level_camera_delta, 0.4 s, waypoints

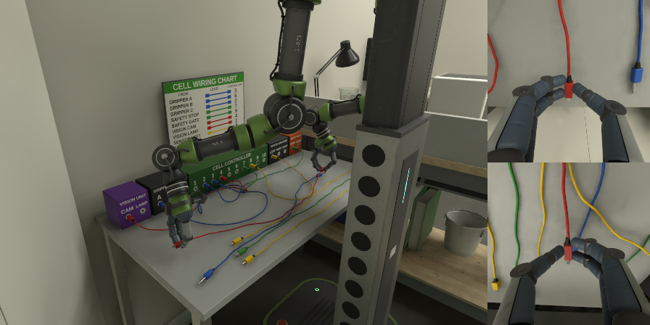R 329 544 1259, -4 100 7, -91 -7 41, 8, tips 0 -14 144, 12 12 146, -12 11 146. L -188 544 752, -8 100 3, 59 7 -81, 8, tips 0 13 145, 12 -12 146, -12 -12 146. Base. Camera 1397, -1 38 93, 100 2 0

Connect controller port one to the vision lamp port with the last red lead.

R414482551501469504492t500507498i500494498m500493498 L451481596501534500492t500493497i500507498m500505498
